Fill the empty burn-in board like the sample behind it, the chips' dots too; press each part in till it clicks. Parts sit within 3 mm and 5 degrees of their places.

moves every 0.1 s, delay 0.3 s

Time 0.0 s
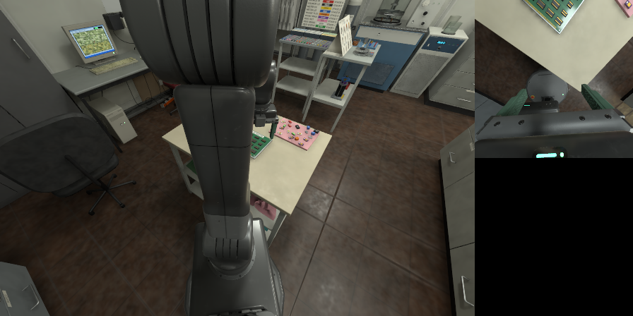C549 R518610372500600500600500509110e495508294

hold
B499499503
B495497510
B490493519
B484489529
B480486539
B475483547
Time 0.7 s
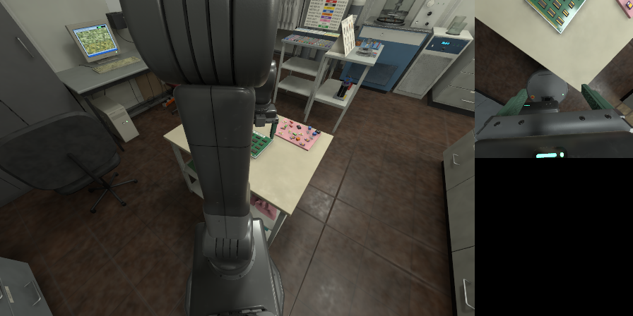C549 R518610372500600500600500509110e495508294

B472480555
B469477562
B466475568
B463473573
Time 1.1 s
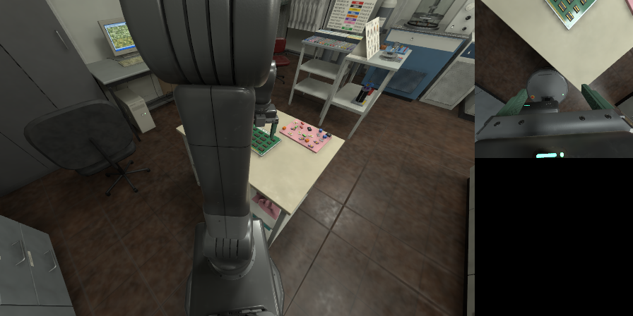C549 R518610372500600500600500509110e495508295

B461471577
B460470579
B460470580
B460470580
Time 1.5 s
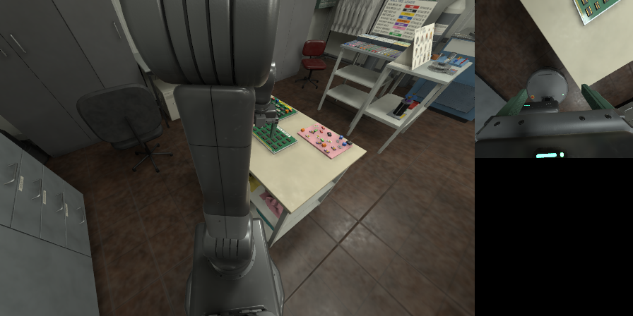C549 R518610372500600500600500509110e494508296

R500500500 B461470580
B462471578
B463472574
B465474568
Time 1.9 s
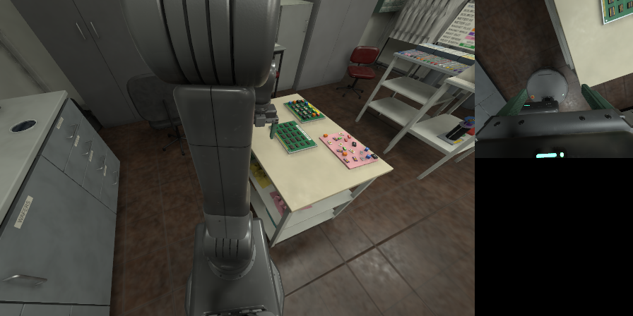C549 R518610372500600500600500509110e494508296

B468477563
B472480556
B475482549
B479485540
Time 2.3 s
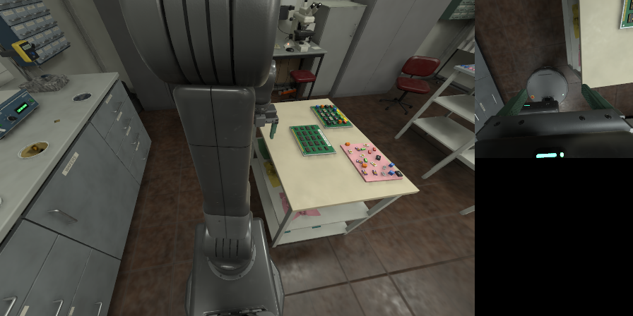C548 R517610372500600500600500509110e494508296

B484489532
B489493522
B494496512
hold
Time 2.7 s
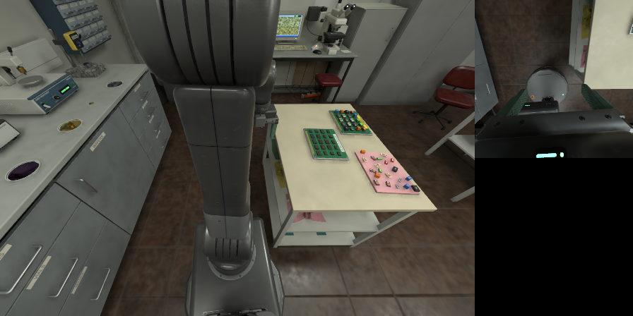C548 R517610372500600500600500509110e494508295

B498497502
B495494504
B492491506
B490488508
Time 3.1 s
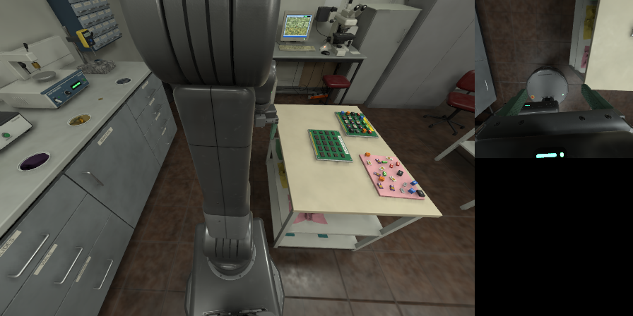C549 R517610372500600500600500509110e495508294

B487485510
B485481513
B483478515
B481476517
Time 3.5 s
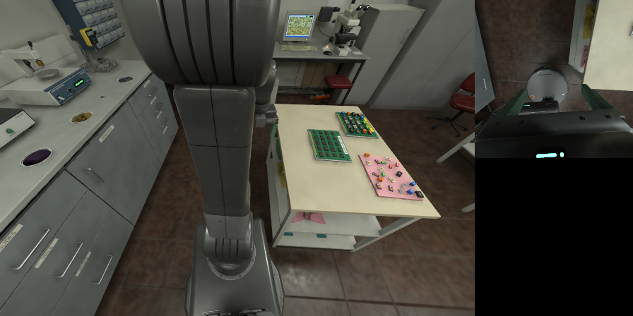C549 R518610372500600500600500509110e495508294

B478473518
B476470520
B473467522
B472464524
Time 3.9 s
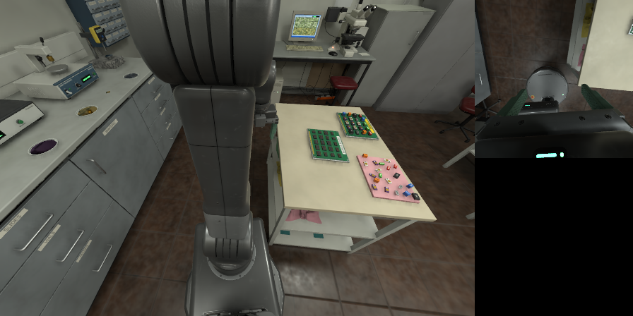C549 R518610372500600500600500509110e494508294

B470461526
B468459528
B466457529
B464455530
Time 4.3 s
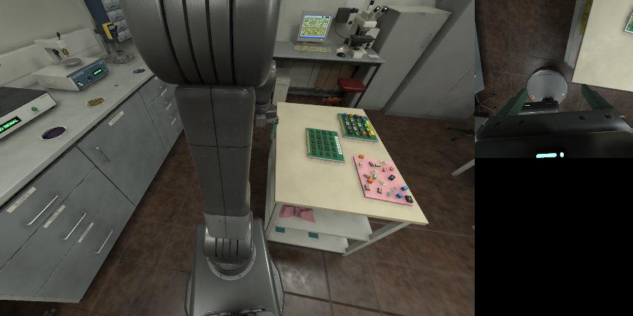C549 R518610372500600500600500509110e493508295

B463453531
B462450533
B460448535
B459447536
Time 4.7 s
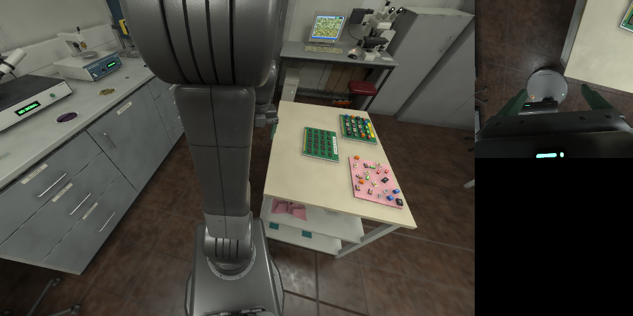C549 R518610372500600500600500509110e493508295

B458446536
B457444537
B456443538
B455442539
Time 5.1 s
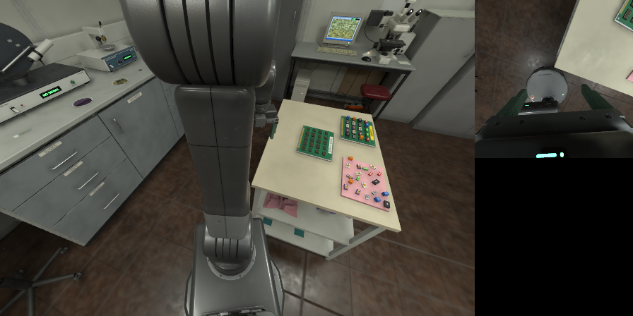C549 R518610372500600500600500509110e492508296

B455441539
B454440539
B454440540
B454440540
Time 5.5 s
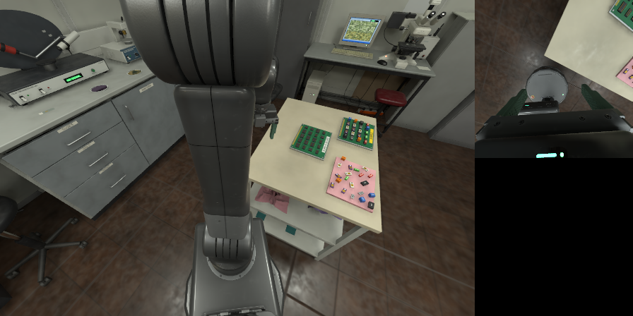C549 R518610372500600500600500509110e492508296

B454440540
B454440540
B454440540
B454440540
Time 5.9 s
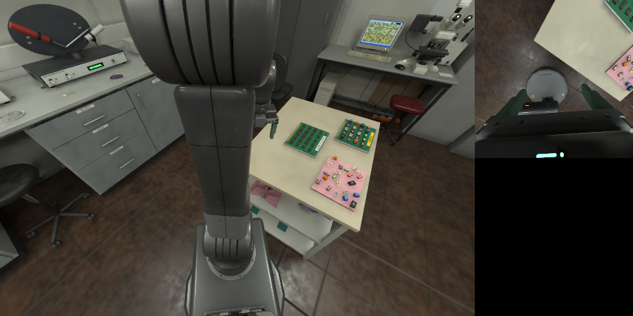C549 R518610372500600500600500509110e492508296

B454441540
B455442539
B456443538
B457444537
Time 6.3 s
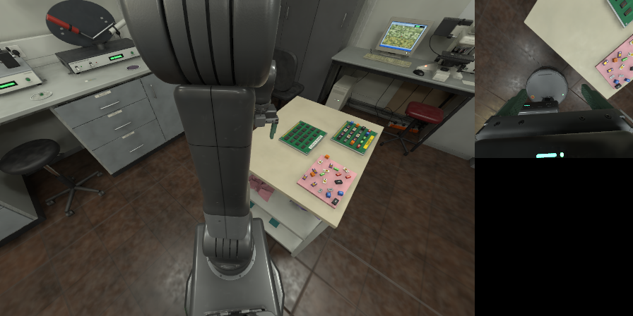C549 R518610372500600500600500509110e492508296

B458445537
B459446536
B460448534
B461450533
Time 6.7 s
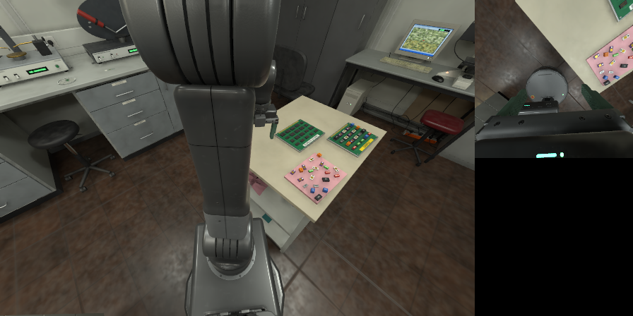C549 R517610372500600500600500509110e492508296

B463452532
B464454531
B466457529
B468459528
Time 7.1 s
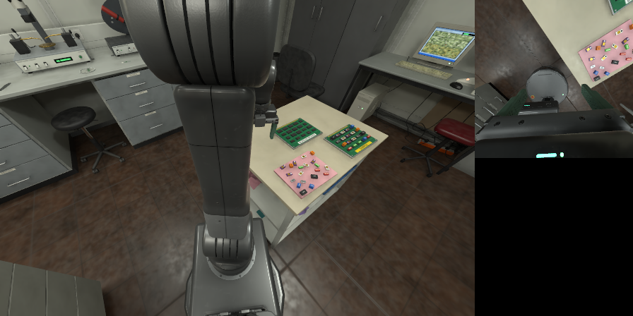C549 R517610372500600500600500509110e493508296

B470461526
B471464524
B473467523
B475469521
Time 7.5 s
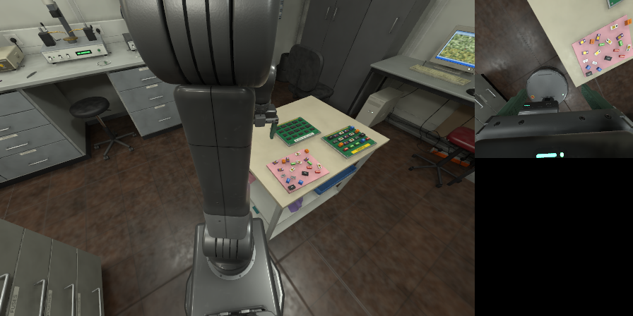C549 R517610372500600500600500509110e493508295

B478472519
B480475517
B482478515
B485481513
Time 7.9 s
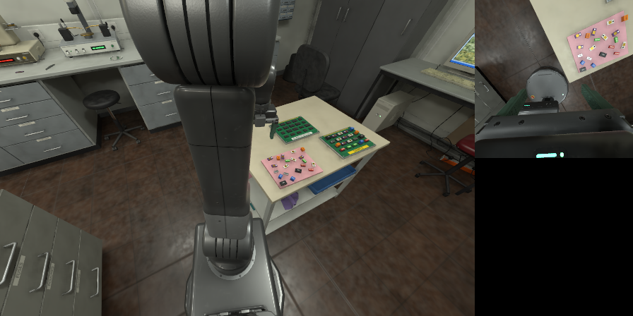C549 R517610372500600500600500509110e494508295

B487484511
B490487508
B492490506
B495494504
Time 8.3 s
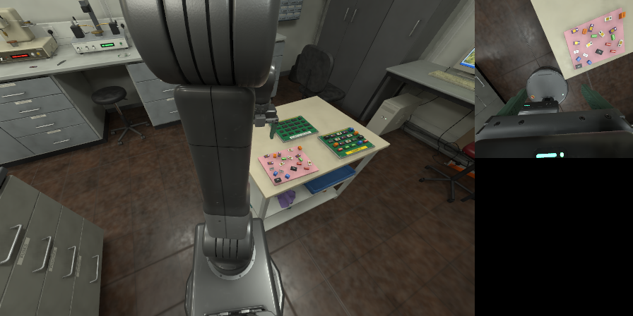C549 R517610372500600500600500509110e494508294

B497497503
B499498502
B498494505
B496488509
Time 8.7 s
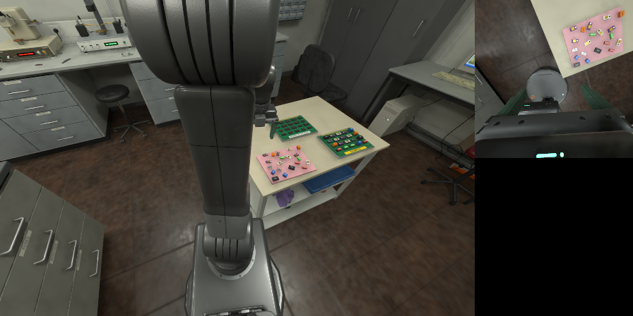C549 R517610372500600500600500509110e495508294

B494481514
B493475518
B491469523
B490464527
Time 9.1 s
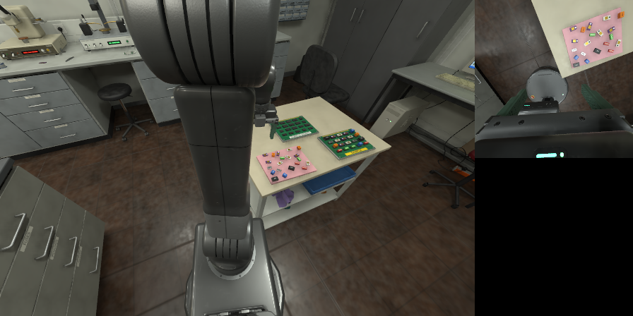C549 R518610372500600500600500509110e495508294

B489459531
B487454535
B486449539
B485445542
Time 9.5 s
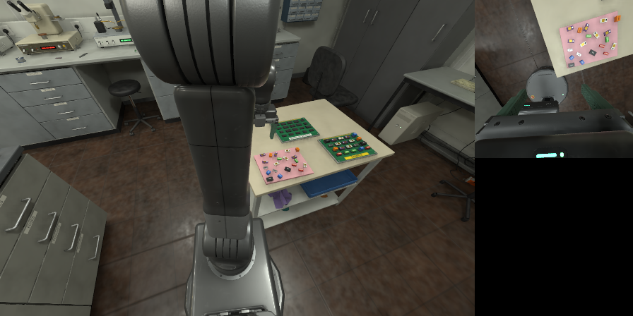C549 R518610372500600500600500509110e493508294

B484442544
B483438547
B483435549
B483433551
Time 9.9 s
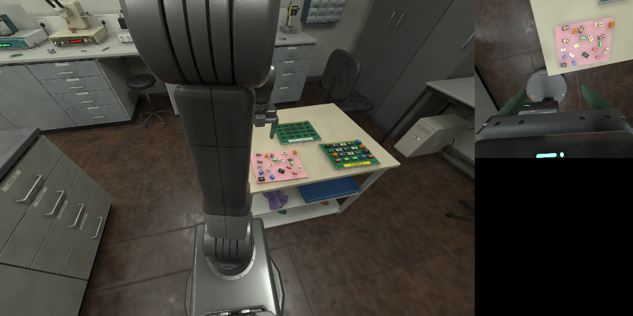C549 R518610372500600500600500509110e492508294

B482431552
B482430553
B482429554
B482429554
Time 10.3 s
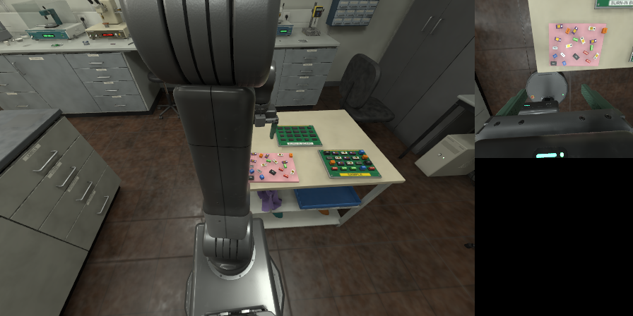C549 R518610372500600500600500509110e492508295

B481429554
B482430553
B482432551
B483434550
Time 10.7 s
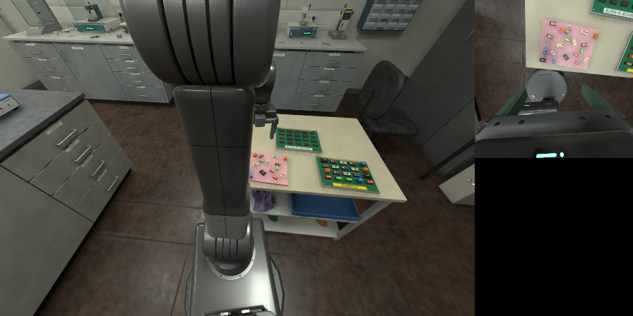C549 R517610372500600500600500509110e492508295

B483437548
B484440546
B485443543
B486447540
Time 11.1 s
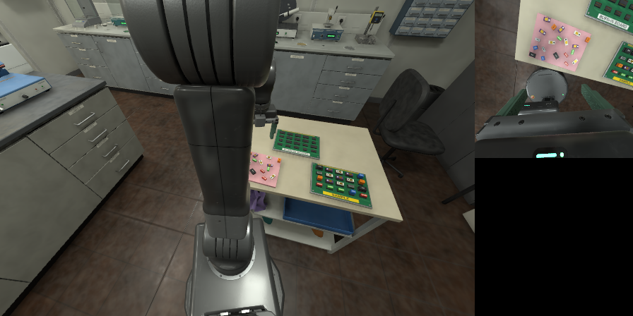C549 R517610372500600500600500509110e492508295

B486452537
B487457533
B489462529
B491467525
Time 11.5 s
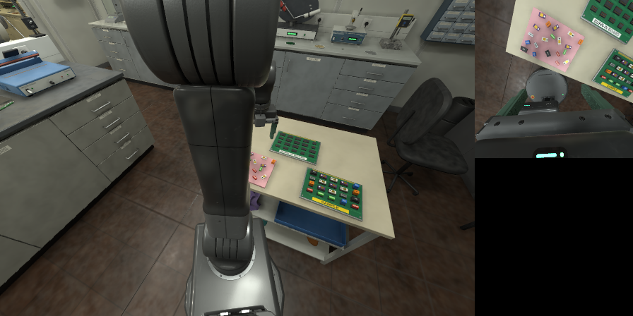C549 R517610372500600500600500509110e492508294

B492472521
B494478516
B495485512
B497491507
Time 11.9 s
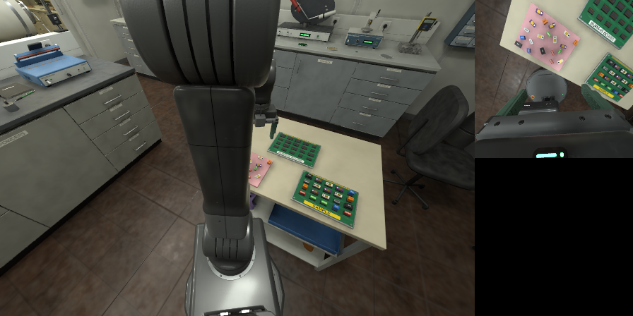C549 R517610372500600500600500509110e493508294

hold
hold
hold
hold
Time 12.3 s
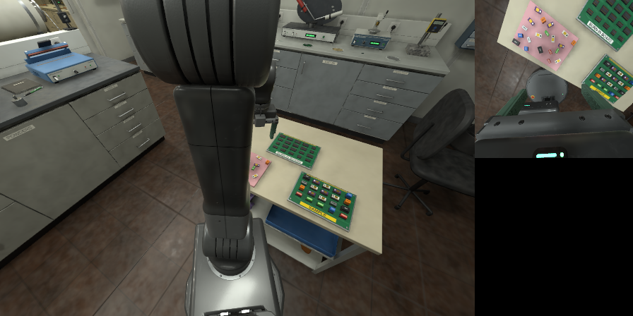C549 R517610372500600500600500509110e495508294

hold
R498507502500499500500
R496515505
R492526509500498500500
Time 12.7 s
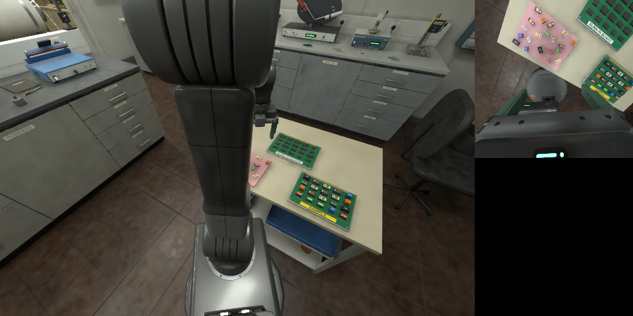C549 R517610372500600500600500509110e495508294

R489536512500496500460
R487545515500496500460
R486551517500495500460
R485553517501495500460
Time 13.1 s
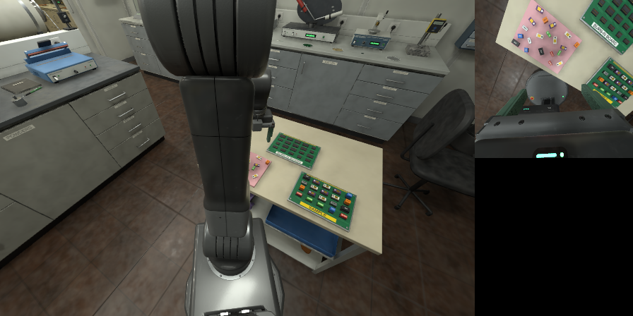C549 R515619375500600500599500512110e495508299

R485553517501495500460
R485553517501495500460
R485553517500495500500
R487549515500496500500
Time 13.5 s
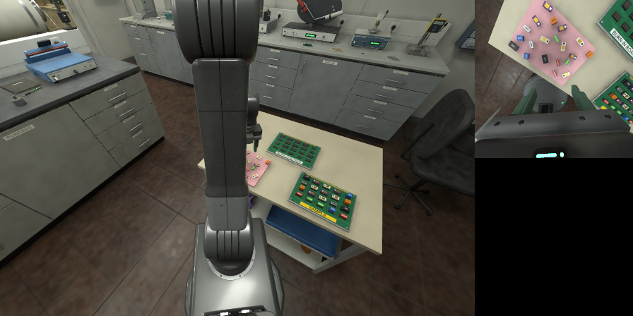C549 R509641382500600500598500519070e494512319

R489543513501496501500
R492535510501497501500
R494527506
R496518503500499500500
